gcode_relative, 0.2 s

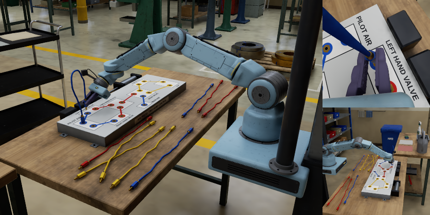R 772 168 98, 21 80 -57, 97 -26 0, 12. Base. Camera -180 1164 685, 46 -79 -42, -86 -50 1

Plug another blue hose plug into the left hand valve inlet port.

G91 G1 X-0.7 Y-0.5 Z-3.1 A0.0 B0.0 C0.0 S0.3
